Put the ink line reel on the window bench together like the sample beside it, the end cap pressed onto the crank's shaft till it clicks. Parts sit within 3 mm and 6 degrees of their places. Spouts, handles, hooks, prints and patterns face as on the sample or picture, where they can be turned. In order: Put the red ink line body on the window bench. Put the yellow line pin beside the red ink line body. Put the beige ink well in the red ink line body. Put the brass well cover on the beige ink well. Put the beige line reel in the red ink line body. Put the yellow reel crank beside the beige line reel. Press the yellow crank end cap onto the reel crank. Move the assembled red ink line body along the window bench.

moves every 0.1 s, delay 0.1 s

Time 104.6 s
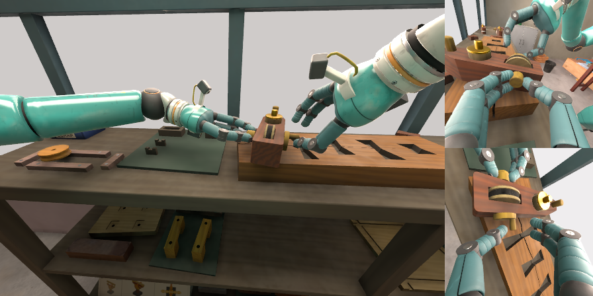C529 R538531322476573564530443576037t500472645i512526646m488526646e575527224 L513536326592521467469487406013t500514644i512483646m488484647e401519298 E533528

Lt500484493m500516494
Li500514495
Lm500515494
hold
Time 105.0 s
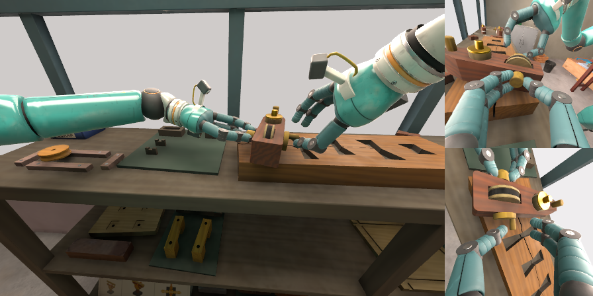C529 R538531322476573564530443576037t500472645i512526646m488526646e575527224 L513536326592521467469487406014t500514644i512483646m488484646e401519298 E533528

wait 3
Lt500485493i500513495
hold
hold
R505499496 Lt500491497i500507498m500508498
R511497492 Lt500499500i500501500m500501500
R516495488500500501500 Lt500501500i500499500m500499500
R519492486500501502500 Lt500502500i500498500m500498500
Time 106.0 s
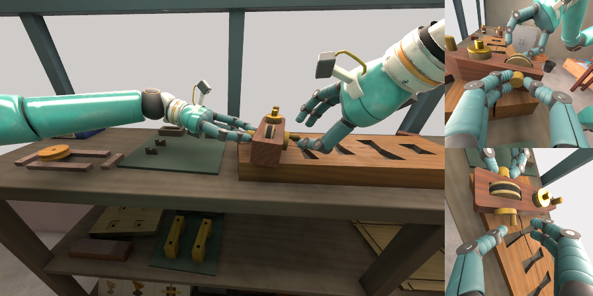C529 R541530320476573564530443576037t500472645i512526646m488526646e578527222 L512536326592521467469487406016t500515645i512482647m488483647e401519298 E533528

R523488483501502504500 Lt500503499i500497499m500497499
R526484480502503506500 L499500500t500504500i500496500m500496500
R526483479502503506500 L493498502t500503500i500496500m500496500
R524485480502502506500 L488494504500499501500t500504500i500496500m500496500
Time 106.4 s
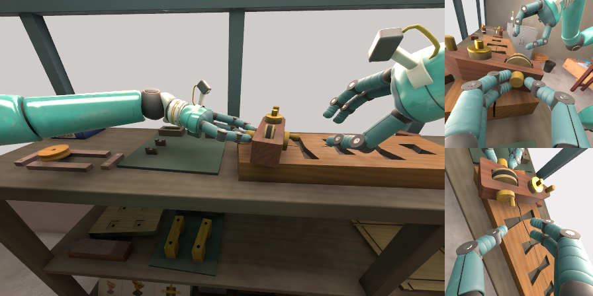C529 R552524312473569567537443574037t500472645i512526646m488526646e584528214 L512536326592521467469487406023t500519645i512479646m488479647e400518297 E533528

R518488485502502505500 L487488504499496502500t500513500i500489500m500489500
R511492491 L489481503499493504500t500521501i500481500m500482500
R505497496500501501500 L492473500499490506500t500522501i500480500m500480500
L495468498498487507500i500487500
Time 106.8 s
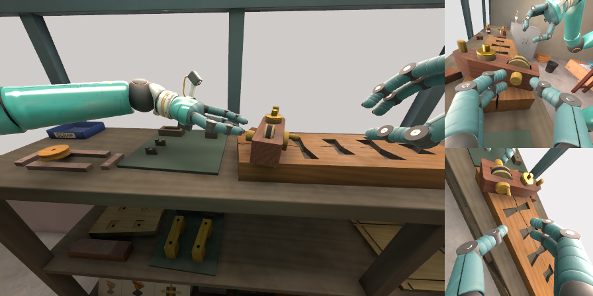C529 R558520306471566569542444572037t500472645i512526646m488526646e587529210 L507531328593524472475485404045t500531645i512468647m488469647e394514297 E533528

R500500500 L498468497498485508500e474450506
L501472496498484508500
L504479496498485508500i500499500
L505487496497485508500
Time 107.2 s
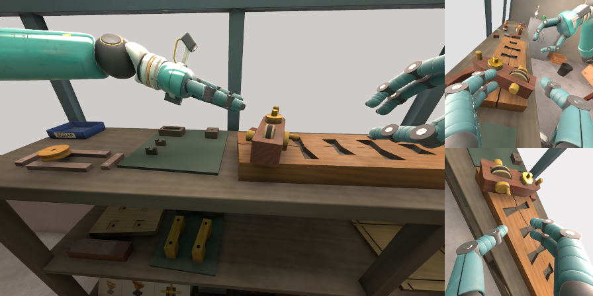C529 R559520306471566569542444571037t500472645i512526646m488526646e587529209 L506517327593537495502481402073t500545646i512456647m488456647e383486301 E533528

L505494497498487506500e506445512
L504497497498491504500e507464508
L504499496497493504500e507482506
L505499497498492504500e506494505
